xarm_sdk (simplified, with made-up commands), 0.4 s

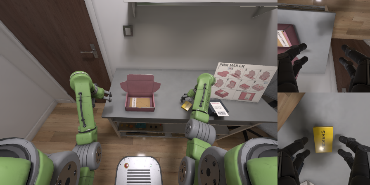R 520 -401 47, 2 -1 -100, 70 71 1, 72, tips 18 -44 147, 18 44 147, -18 44 147, -18 -44 147. L 485 246 161, 34 0 -94, 0 100 0, 82, tips 18 49 146, 18 -49 147, -18 -49 147, -18 48 147. Base. Head 0 50. Camera 110 -1 672, 64 0 -77, 0 -100 0
right.set_servo_cartesian([519.9, -400.9, 47.1, 179.4, 1.3, 135.3])
right.set_gripper_position(487)
right.move_thumb(18.2, -44.3, 147.0)
right.move_index(18.4, 43.9, 146.7)
right.move_middle(-18.4, 44.3, 146.8)
right.move_ring(-18.4, -44.2, 146.9)
left.set_servo_cartesian([485.5, 246.1, 160.7, 179.9, 19.8, 180.0])
left.set_gripper_position(552)
left.move_thumb(18.1, 49.3, 146.4)
left.move_index(18.4, -48.6, 146.8)
left.move_middle(-18.4, -48.8, 146.8)
left.move_ring(-18.4, 48.5, 146.7)
base.move(0.0, 0.0, 0.0)
head.move(0.0, 50.0)

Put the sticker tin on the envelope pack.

right.set_servo_cartesian([519.3, -401.2, 36.4, 180.1, -0.2, 135.3])
right.set_gripper_position(500)
right.move_thumb(18.2, -45.4, 147.0)
right.move_index(18.4, 44.9, 146.8)
right.move_middle(-18.4, 45.3, 146.8)
right.move_ring(-18.4, -45.2, 146.9)
left.set_servo_cartesian([485.3, 245.9, 160.8, 179.9, 19.8, 179.9])
left.set_gripper_position(557)
left.move_thumb(18.1, 49.2, 147.1)
left.move_index(18.4, -49.2, 146.6)
left.move_middle(-18.4, -48.6, 146.7)
left.move_ring(-18.4, 49.6, 146.5)
